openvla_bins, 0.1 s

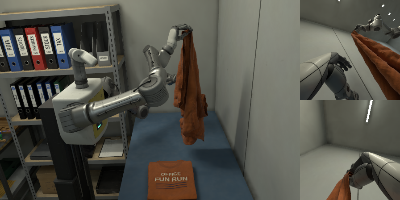R 206 -378 1326, 88 -35 32, -18 -87 -46, 0, tips 17 41 135, 25 54 136, 6 53 136, -11 52 132. L 258 -117 1706, 54 59 -60, -13 76 63, 75, tips 11 -5 134, 25 -97 136, 6 -97 135, -11 -97 131. Base. Camera 1077, -7 -92 -40

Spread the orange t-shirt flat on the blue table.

129 128 125 128 135 132 0 128 128 128 128 128 128 128 128 128 128 128 128 128 128 128 128 128 128 185 128 128 128 128 128 128 128 128 128 128 128 128 128 128 128
